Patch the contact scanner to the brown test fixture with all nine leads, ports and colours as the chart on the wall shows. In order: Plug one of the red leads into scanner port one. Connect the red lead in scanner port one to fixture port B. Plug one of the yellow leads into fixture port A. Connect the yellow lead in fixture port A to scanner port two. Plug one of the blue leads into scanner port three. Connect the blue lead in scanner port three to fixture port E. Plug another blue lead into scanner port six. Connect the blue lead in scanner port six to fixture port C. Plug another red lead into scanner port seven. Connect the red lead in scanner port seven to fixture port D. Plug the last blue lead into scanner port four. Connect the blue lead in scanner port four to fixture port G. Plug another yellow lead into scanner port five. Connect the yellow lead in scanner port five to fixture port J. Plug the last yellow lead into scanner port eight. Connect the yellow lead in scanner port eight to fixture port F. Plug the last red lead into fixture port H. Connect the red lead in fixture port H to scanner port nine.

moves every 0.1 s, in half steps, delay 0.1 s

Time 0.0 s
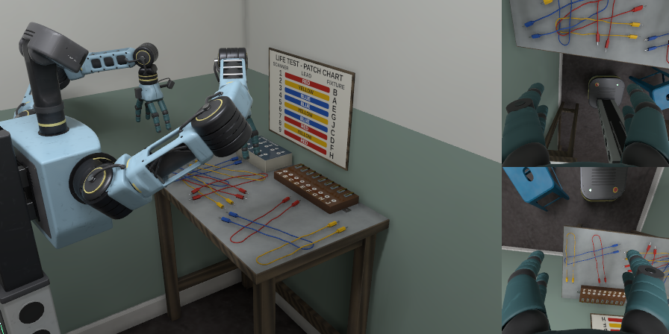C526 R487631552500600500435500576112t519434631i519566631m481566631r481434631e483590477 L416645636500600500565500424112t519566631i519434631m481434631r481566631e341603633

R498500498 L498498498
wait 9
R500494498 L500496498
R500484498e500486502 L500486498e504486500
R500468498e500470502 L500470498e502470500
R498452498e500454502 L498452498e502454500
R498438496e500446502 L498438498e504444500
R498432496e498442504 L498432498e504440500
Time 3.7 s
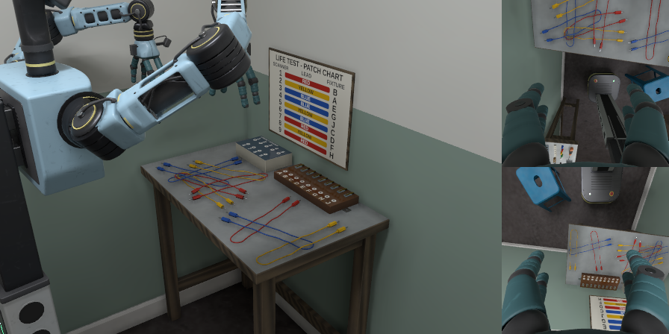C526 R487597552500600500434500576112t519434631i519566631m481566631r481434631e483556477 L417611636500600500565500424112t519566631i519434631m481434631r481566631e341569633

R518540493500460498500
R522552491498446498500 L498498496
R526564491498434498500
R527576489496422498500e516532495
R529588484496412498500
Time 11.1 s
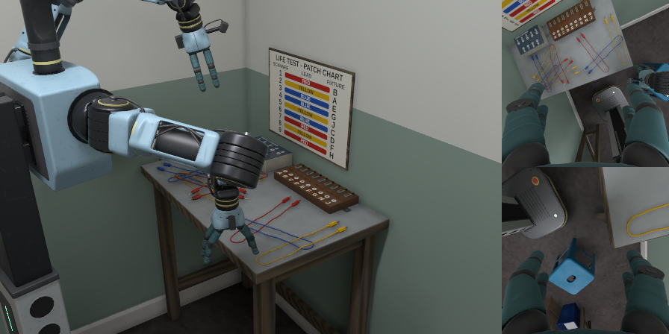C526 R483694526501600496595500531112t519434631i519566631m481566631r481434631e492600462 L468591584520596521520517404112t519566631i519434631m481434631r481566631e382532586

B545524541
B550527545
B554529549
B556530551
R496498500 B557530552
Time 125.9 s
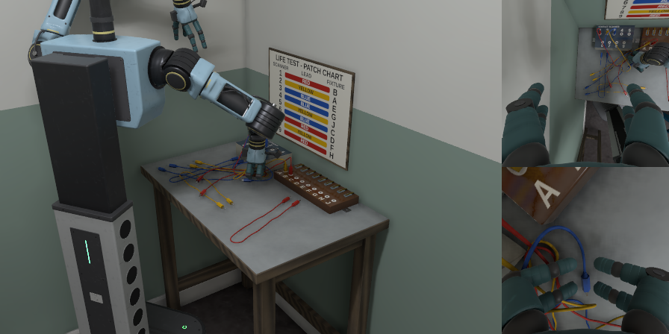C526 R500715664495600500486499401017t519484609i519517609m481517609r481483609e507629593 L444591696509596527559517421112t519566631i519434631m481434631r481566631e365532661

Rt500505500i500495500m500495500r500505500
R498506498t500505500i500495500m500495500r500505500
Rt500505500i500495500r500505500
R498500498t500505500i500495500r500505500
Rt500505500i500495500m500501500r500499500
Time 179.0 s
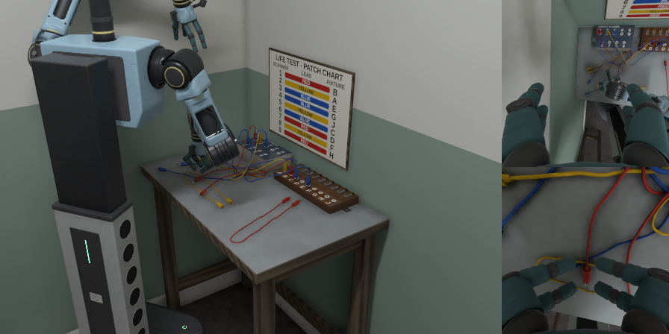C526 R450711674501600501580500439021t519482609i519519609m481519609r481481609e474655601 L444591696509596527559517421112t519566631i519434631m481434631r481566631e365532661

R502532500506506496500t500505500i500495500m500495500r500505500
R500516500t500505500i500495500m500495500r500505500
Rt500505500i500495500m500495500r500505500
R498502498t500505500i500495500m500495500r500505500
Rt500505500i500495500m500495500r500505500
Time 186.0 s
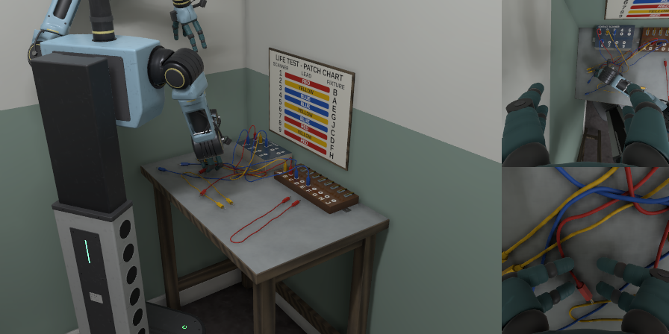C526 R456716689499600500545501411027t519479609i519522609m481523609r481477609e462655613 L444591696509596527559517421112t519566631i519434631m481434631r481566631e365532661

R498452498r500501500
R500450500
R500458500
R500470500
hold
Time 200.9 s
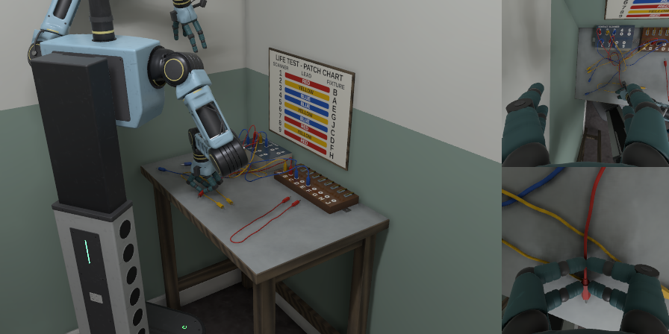C526 R455716646503600506590500457000t519494610i519508610m481511610r481489610e480649573 L444591696509596527559517421112t519566631i519434631m481434631r481566631e365532661

Ri500496496
Rm500493497
Rt500502498i500496497r500506497
Rt500503498i500496497m500493497r500507497
Ri500495497m500493496r500507496
R500490500t500503497i500494496m500492495r500508495
R500478498t500504497i500494495r500509494
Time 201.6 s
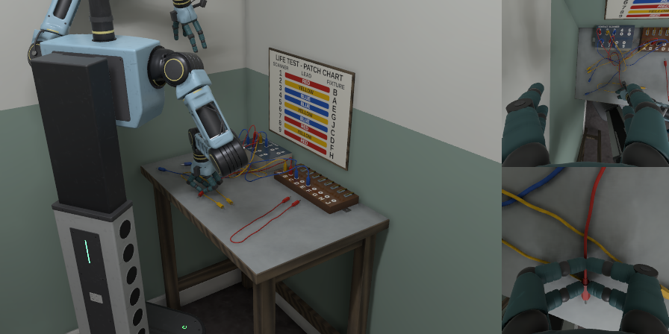C526 R455716646503600506590500457000t519495609i519507609m481509610r481490610e480649573 L444591696509596527559517421112t519566631i519434631m481434631r481566631e365532661

R498462498i500493495m500491494
R498454498t500503498i500495496m500492495r500508495
R498462500t500500499i500499499m500496497r500504497
R498478500i500500499
Rt500500499
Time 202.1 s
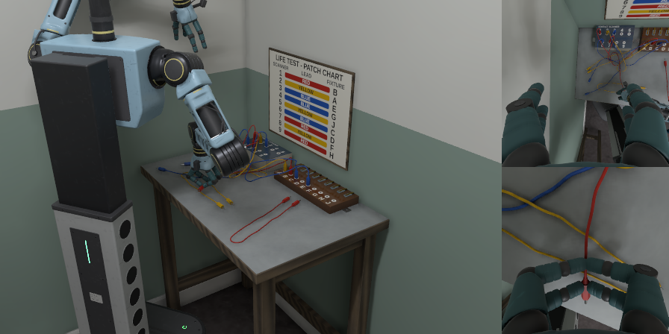C526 R455710646503600506590500457000t519495608i519507608m481509610r481491610e482648572 L444591696509596527559517421112t519566631i519434631m481434631r481566631e365532661

hold
hold
hold
hold
hold
hold
hold
hold
hold
hold
Rt500501500
hold
hold
Ri500498499
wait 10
Rt500502499
hold
hold
Rt500501499
hold
hold
hold
hold
Rt500500499r500504498
hold
hold
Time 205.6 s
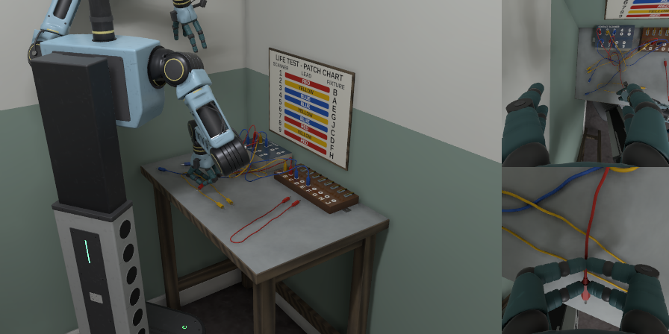C526 R455709646503600506590500457000t519494608i519507608m481510610r481491610e482648572 L444591696509596527559517421112t519566631i519434631m481434631r481566631e365532661

Rt500501500
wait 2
R506498498498496502500
R518494497496490504500
R546480494492476508500
R578464492491460512500
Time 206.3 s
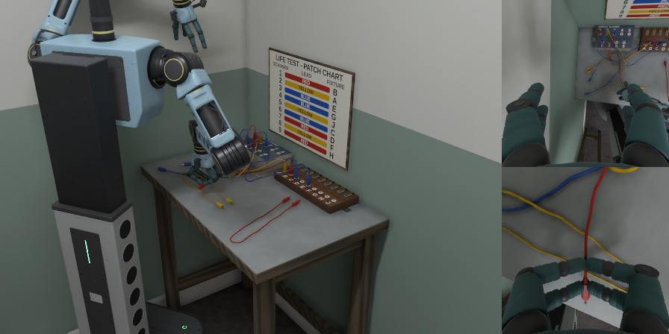C526 R456709646502600505591500459000t519494609i519507608m481510610r481490610e482648572 L444591696509596527559517421112t519566631i519434631m481434631r481566631e365532661

R610446488491438510500e596426499
R629442485492422504500
R627476484496418496500
R609520484500424492500
R571546486502442492500
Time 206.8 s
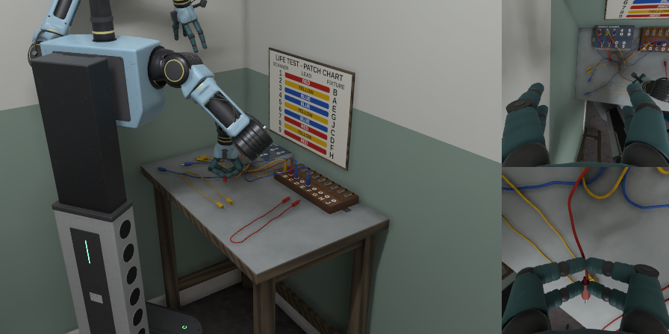C526 R477701644497600499600503498000t519494609i519507608m481510610r481490610e499634571 L444592696509596527559517421112t519566631i519434631m481434631r481566631e365532661

R538546492504462494500
R514530495
hold
hold
hold
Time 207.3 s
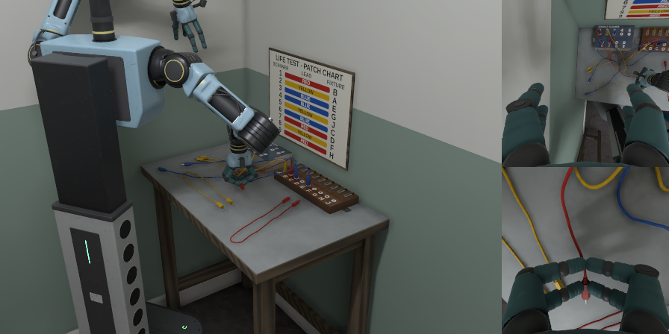C526 R486708642500600500597500525000t519494609i519507608m481510610r481490610e502630571 L444591696509596527559517421112t519566631i519434631m481434631r481566631e365532661

R498498498500500500500
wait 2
R498518500
R498536500
R498546500
R498544500
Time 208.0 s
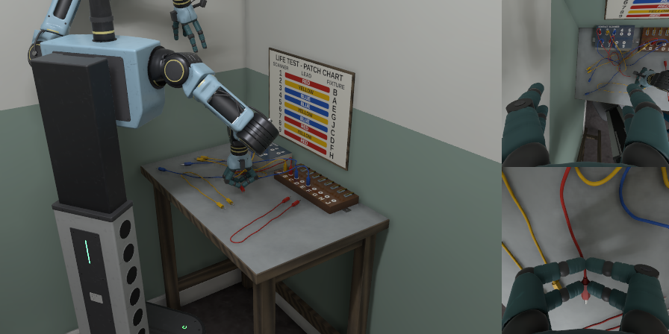C526 R486711642500600500597500526000t519494609i519507608m481510610r481490610e501632571 L444591696509596527559517421112t519566631i519434631m481434631r481566631e365532661

R496534498
R498522500
R496512498
hold
R498504498m500496498
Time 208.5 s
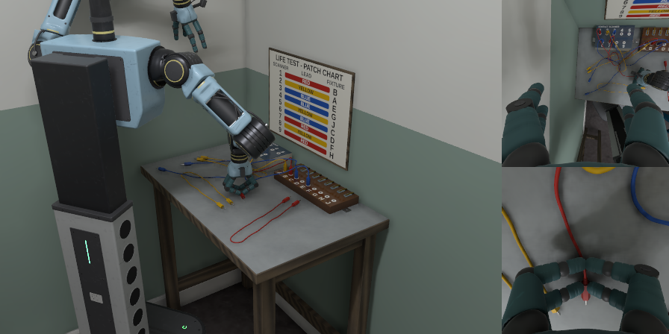C526 R486717643500600500597500526000t519494609i519507608m481510610r481491610e499635572 L444591696509596527559517421112t519566631i519434631m481434631r481566631e365532661

Rt500503499i500496498m500494497r500505497
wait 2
R498500498t500500499i500498499m500496498r500504498
R498498498t500493500i500505500m500503499r500497499
R498496498t500486500i500513500m500511500r500489500
Rt500484500i500516500m500513500r500486500
R498492500m500512500
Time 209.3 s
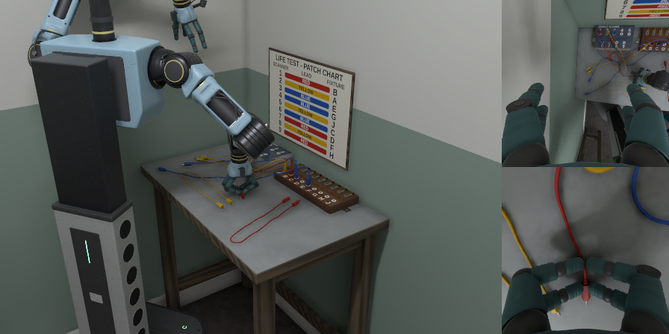C526 R486717642500600500597500526006t519489609i519511609m481512609r481488609e499635572 L444592696509596527559517421112t519566631i519434631m481434631r481566631e365532661

R498486498t500494500i500507500m500506500
R498470498
R498456498
R498450500
R498452500
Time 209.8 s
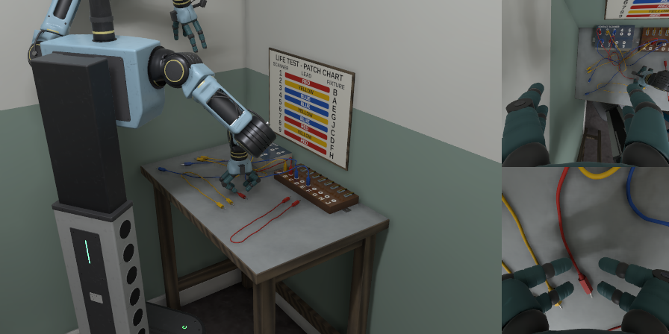C526 R486713642500600500597500525030t519477609i519523609m481523609r481477609e500633571 L444591696509596527559517421112t519566631i519434631m481434631r481566631e365532661

R498464498
R498476500
R498488498
hold
hold
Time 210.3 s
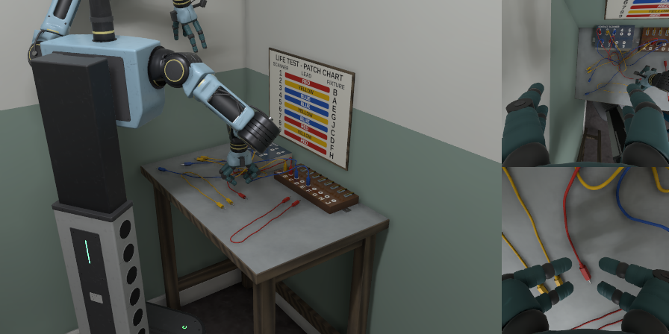C526 R486707642500600500597500525030t519477609i519523609m481523609r481477609e502630571 L444591696509596527559517421112t519566631i519434631m481434631r481566631e365532661

hold
R496498498500488500500
R492498498498476498500
R490500497496460498500
R486500495494448498500
R488500495494448498500
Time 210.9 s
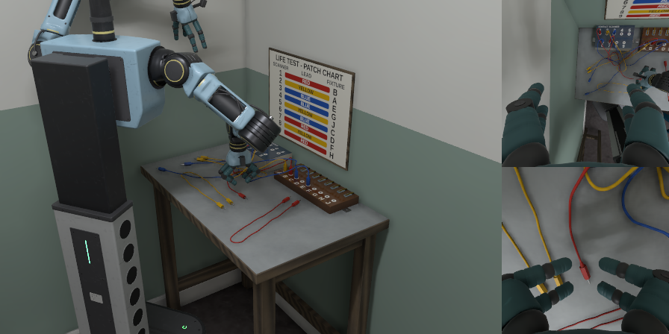C526 R486707642501600499593499536030t519477609i519523609m481523609r481477609e503630571 L444591696509596527559517421112t519566631i519434631m481434631r481566631e365532661

R490500495494456498500
R492500494496472498500
hold
R496498498500494500500
hold
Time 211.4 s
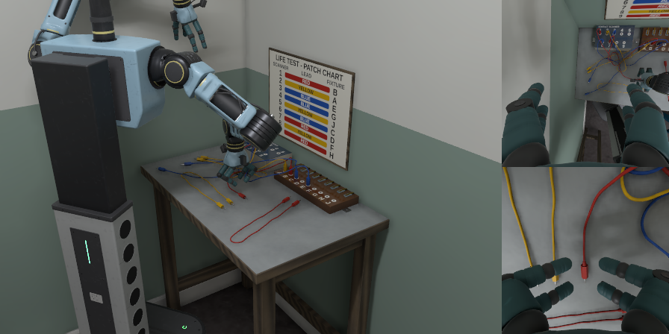C526 R484707641502600496580500559030t519477609i519523609m481523609r481477609e503629573 L444591696509596527559517421112t519566631i519434631m481434631r481566631e365532661

hold
hold
R498520498t500505500i500495500m500495500r500505500
R496540498500502500500
R496554498t500505500m500495500r500505500
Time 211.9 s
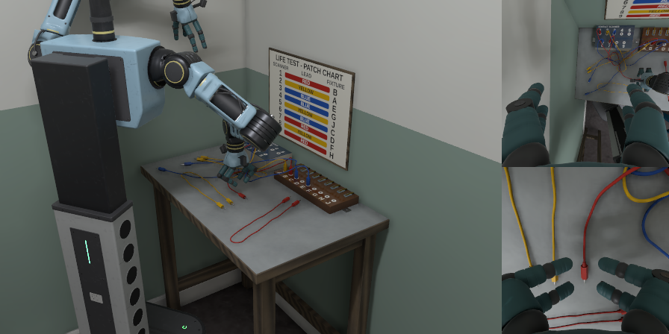C526 R484708641502600497580500560026t519479609i519521609m481521609r481478609e503629573 L444591696509596527559517421112t519566631i519434631m481434631r481566631e365532661

R498552498t500505500i500495500m500495500r500505500
R498540498500502498500t500505500i500495500m500495500r500505500
R498526498t500505500i500495500m500495500r500505500
R496514498t500505500i500495500m500495500r500505500
Rt500505500i500495500m500495500r500505500
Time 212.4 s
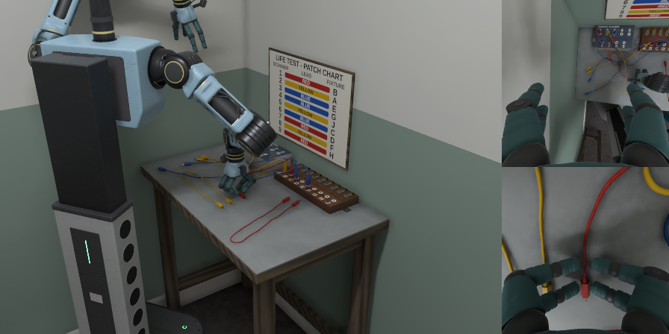C526 R484717641503600496581500559012t519487609i519514609m481514609r481486609e500634574 L444591696509596527559517421112t519566631i519434631m481434631r481566631e365532661

R498502500502500500500t500505500i500495500m500495500r500505500
Rt500505500i500495500m500495500r500505500
Rt500505500i500495500m500501500r500499500
Ri500495501m500501500r500499500
Rt500505500i500495500
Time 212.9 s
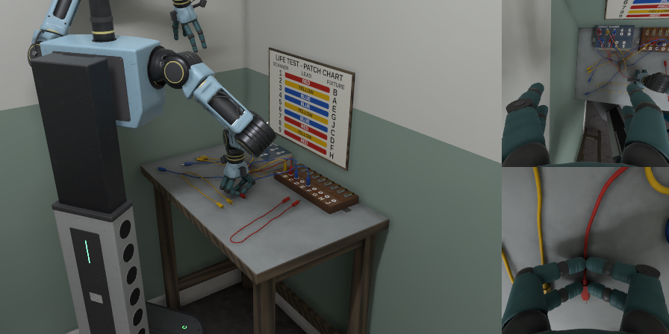C526 R484717641503600497581500559000t519494609i519508609m481511610r481489610e500634574 L444591696509596527559517421112t519566631i519434631m481434631r481566631e365532661

Rt500505500i500495500
Rt500505499i500494499
Ri500493498
R498500498t500504496i500494495m500496498r500504498
R498498498t500505495i500493494m500495497r500505497
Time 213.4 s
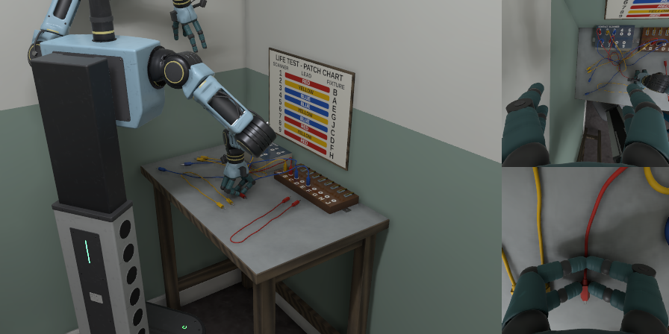C526 R484717641503600497581500559000t519495611i519507612m481511609r481488609e500634574 L444591696509596527559517421112t519566631i519434631m481434631r481566631e365532661

R498490498
R498478498t500505496
R498462498
R498454498
R498462498
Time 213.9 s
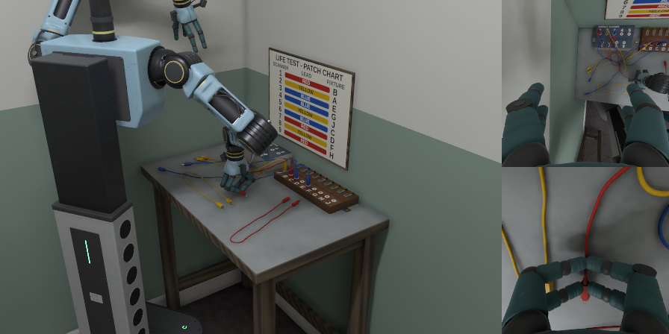C526 R484714641503600497581500559000t519496611i519507611m481510609r481490609e501633574 L444591696509596527559517421112t519566631i519434631m481434631r481566631e365532661

R498476498
hold
hold
R498498500
hold
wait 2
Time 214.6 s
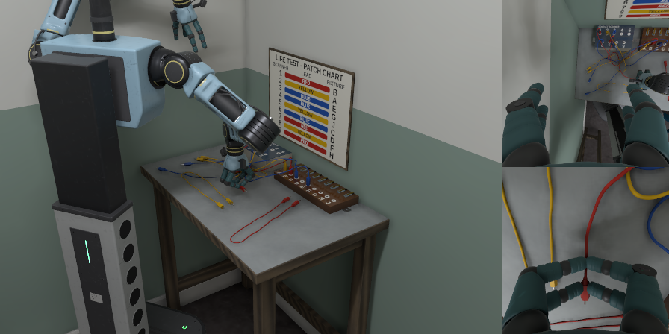C526 R484710641503600497581500559000t519496611i519507611m481510609r481490609e502631573 L444591696509596527559517421112t519566631i519434631m481434631r481566631e365532661

hold
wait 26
R498490502500506502500
R502476504502514506500
R510450509509536516500
R523426515515558525500e531434474
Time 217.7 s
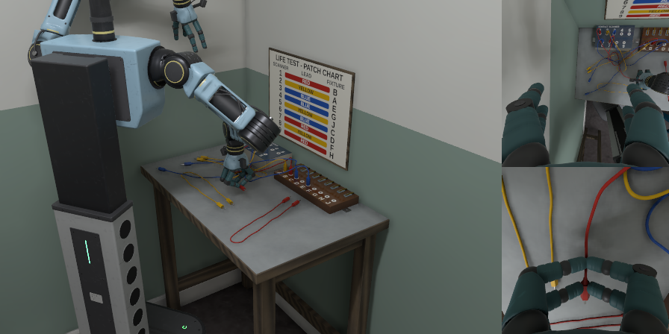C526 R484709641501600497582501557000t519496611i519507611m481510609r481490609e502630573 L444591696509596527559517421112t519566631i519434631m481434631r481566631e365532661

R539406526524574535500
R554396537532580536500e536392458
R565392551546568532500e505428440
R575396556559552519500e466480420
R585406548570538502500
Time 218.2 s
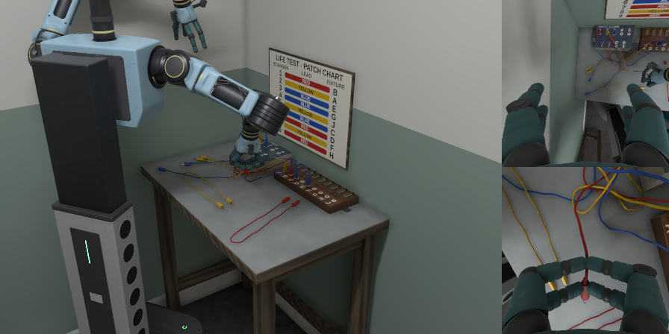C526 R492692647484597518598514516000t519496611i519507611m481510609r481490609e508614565 L444591696509596527559517421112t519566631i519434631m481434631r481566631e365531661

R592420529575532488500
R597438511577534476500
R594452497576536468500
R591466487572542464500
R587478482570548462500
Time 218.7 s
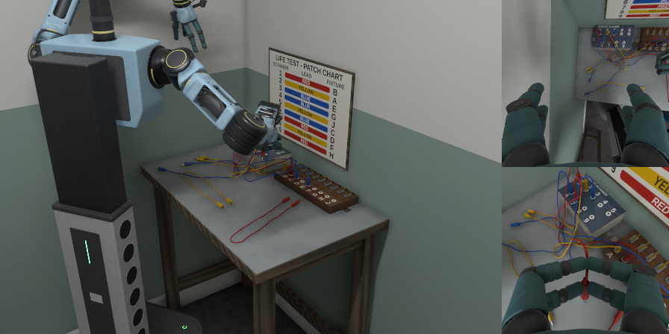C526 R509676656497576565600506498000t519496610i519507611m481510609r481490608e491622547 L444591696509596527559517421112t519566631i519434631m481434631r481566631e365532661

R583490478566552465500
R581500476564556465500t500505496i500492494m500495497r500505497
R579512478560562467500t500506496
R577526480558566469500i500491493m500494496r500506496
R573546486553570471500t500506495
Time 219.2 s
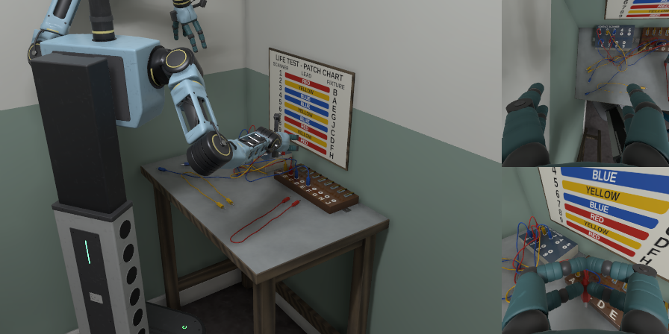C526 R528673653537536585593492463000t519496610i519507610m481509609r481490608e468634543 L444591696509596527559517421112t519566631i519434631m481434631r481566631e365532662

R568566493547572478500t500505496i500492494m500495497r500505497
R554588499535566484500t500502498i500496497m500499499r500502499
R536600504524558493500i500497497
R516586503512542499500t500501498
R502562502506528502500i500497497m500498499
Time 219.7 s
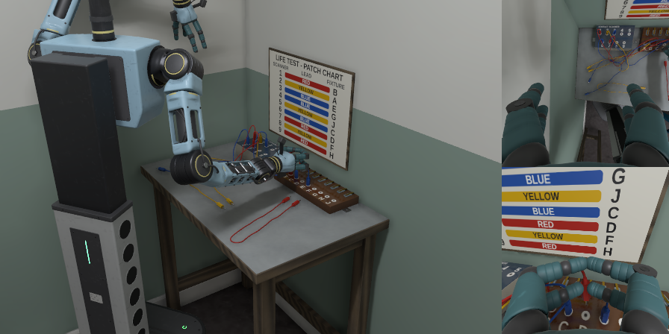C526 R543685651575504566566498425000t519496610i519507610m481510609r481490609e455652562 L444591696509596527559517421112t519566631i519434631m481434631r481566631e365532661

R496534500t500502498i500496497
R494516500t500504498i500494496m500496498r500503498
hold
Rt500504497m500496497
R498500500t500504497i500493495m500496497r500504497
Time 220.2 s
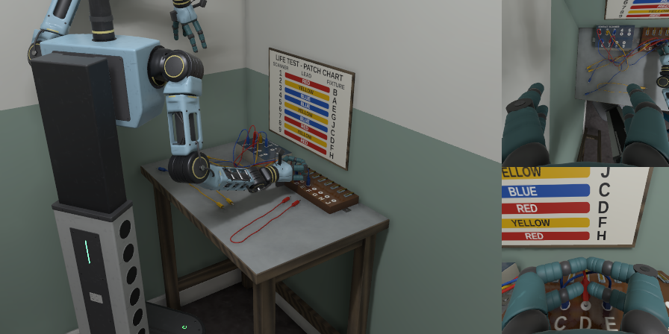C526 R544693651583503556556500417000t519496610i519507610m481510609r481490609e452655570 L444591696509596527559517421112t519566631i519434631m481434631r481566631e365532661

Rt500502499i500496498m500498499r500502499
Rt500502499
Ri500497498
Rt500502498i500497497
R500500500t500501498
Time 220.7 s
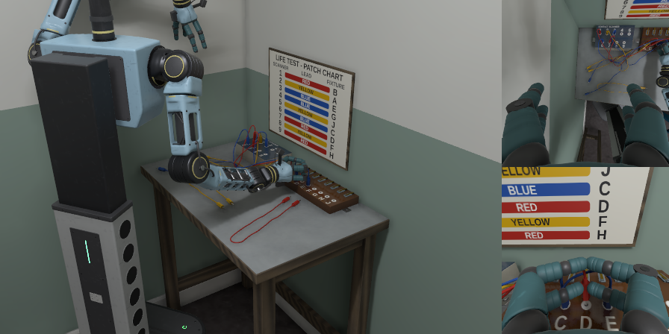C526 R544693651583503556556500417000t519496610i519508610m481510609r481490609e452656570 L444591696509596527559517421112t519566631i519434631m481434631r481566631e365532661

R502502500
R500504500
R500506500498500502500
R498508500496500504500i500498498
R500506500494500508500t500501499
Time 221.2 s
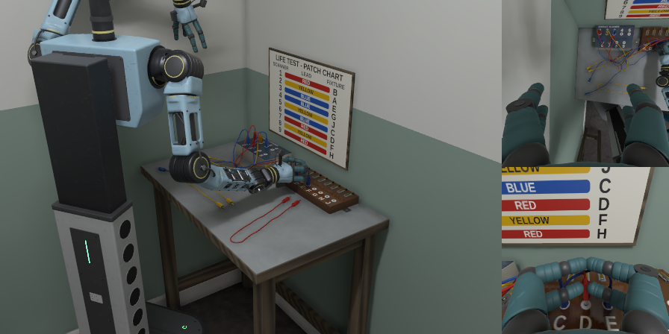C526 R544694651583504556556500417000t519495609i519507609m481510609r481490609e453656571 L444591696509596527559517421112t519566631i519434631m481434631r481566631e365532661

R500506500493502512500
R500502500493500512500
hold
hold
Rt500501499i500498498
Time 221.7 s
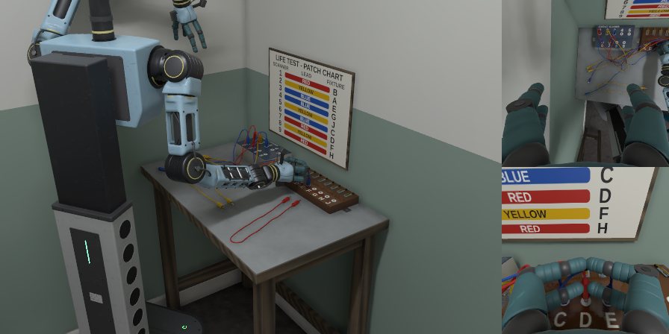C526 R544696651582512556556500417000t519495609i519508609m481510609r481490609e450656572 L444591696509596527559517421112t519566631i519434631m481434631r481566631e365532661

hold
hold
R500500500496502506500
R500500502491502512500t500500499
R502498502487502517500
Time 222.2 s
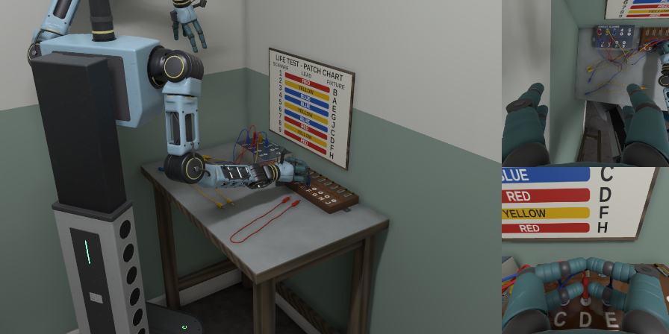C526 R545696652582514555556501417000t519495609i519508609m481510609r481490609e449656573 L444591696509596527559517421112t519566631i519434631m481434631r481566631e365532661

R500498502487500519500t500501499
R498500498t500506496i500491494m500492494r500508494
Rt500511492i500485487m500485487r500515487
R496500496498500502500t500512490i500482484m500483484r500517484
hold
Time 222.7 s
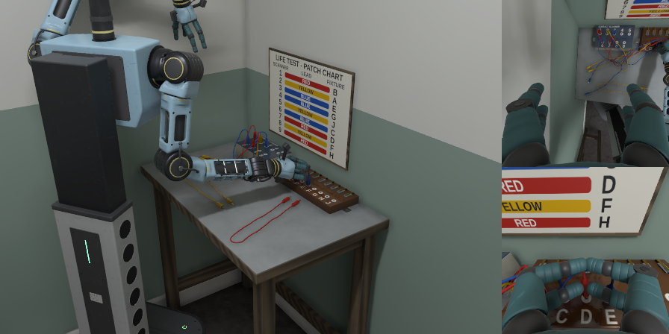C526 R545696652580525554556500417000t519496607i519506608m481508608r481490609e439658583 L444591696509596527559517421112t519566631i519434631m481434631r481566631e365532661

Rt500511491m500484486
hold
Rt500512491i500482484
Rt500509494i500486489m500488490r500514488
Rt500506496i500490493m500492494r500510492
Rt500502498i500495496m500496497r500506496
Rt500507494i500488490m500490492r500512490
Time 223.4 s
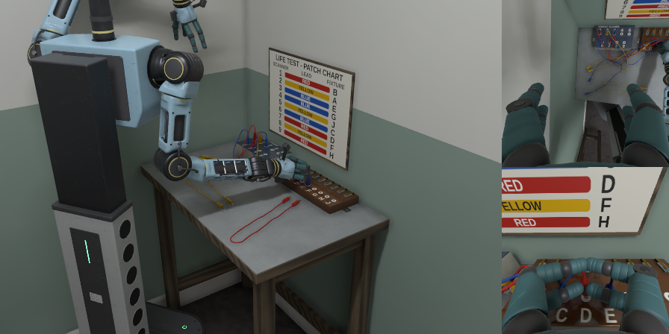C526 R545696652580525554556500417000t519497608i519506609m481508608r481490609e439658584 L444591696509596527559517421112t519566631i519434631m481434631r481566631e365532661

Rt500511490i500483483m500484486r500517484
Ri500482483
Rt500511491
Rt500511491
Ri500482484
Ri500483484
Rt500508494i500487488m500488490r500514488
Rt500505496i500491492m500492494r500510492
Rt500501498i500496496m500496497r500506495
R500502500t500499500i500500499m500499500r500502498
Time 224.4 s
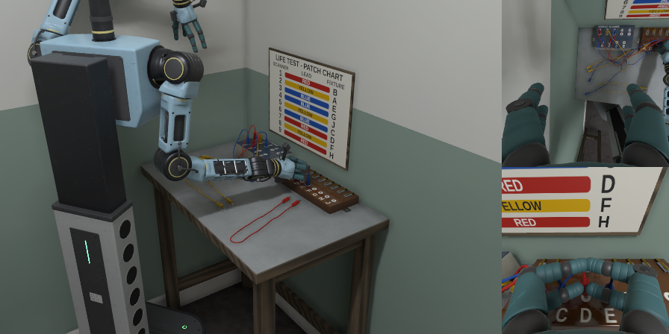C526 R545696652580525554556500417000t519496608i519506609m481508608r481490609e439658584 L444591696509596527559517421112t519566631i519434631m481434631r481566631e365532661

R500506500t500502499i500496497m500497498r500505497
R500510500t500507495i500489491m500490492r500511491
R498514500t500512491i500482484m500484486r500517485
R498516500t500512490m500484485r500517484
R498520500i500483484
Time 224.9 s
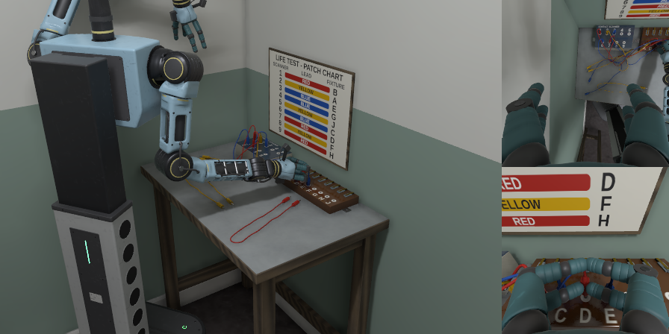C526 R545697652581525554555500417000t519496608i519506608m481508608r481490609e440658583 L443591696509596527559517421112t519566631i519434631m481434631r481566631e365532661

R498522500t500511491i500483484
R498522500i500482484
R500524500t500512491m500484486
hold
Ri500482484
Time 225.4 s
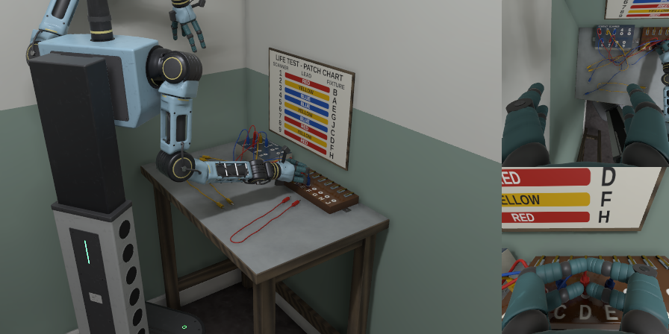C526 R545699651581525554555500417000t519497607i519506608m481508608r481490609e442658582 L443591696509596527559517421112t519566631i519434631m481434631r481566631e365532662

R502502502
hold
hold
hold
Ri500481483
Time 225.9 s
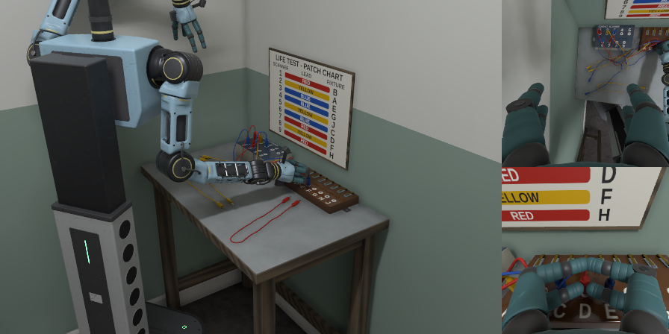C526 R545699651580526554556500417000t519497608i519506609m481508608r481490609e441658582 L443591696509596527559517421112t519566631i519434631m481434631r481566631e365532661

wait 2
R500506502
R500512502
R500516502
R500522502
R502526502
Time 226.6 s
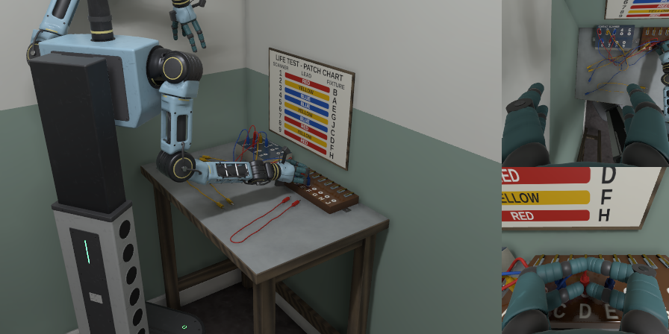C526 R545699651581525554555500417000t519497608i519506609m481508608r481490609e442658581 L443591696509596527559517421112t519566631i519434631m481434631r481566631e365532661

R502530502
hold
hold
L506502502
hold
